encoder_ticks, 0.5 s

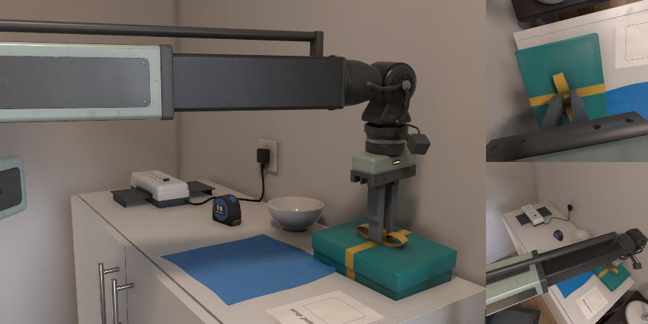R joints -32 235 4 -87 75, 696 417 73, 1 8 -100, -69 -73 -7, 16. Torso joints 628. Camera 638 -398 330, -22 96 -17, 97 23 0
1689,235,2090,1058,2898,16,628

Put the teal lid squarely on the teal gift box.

1689,235,2090,1058,2898,12,606
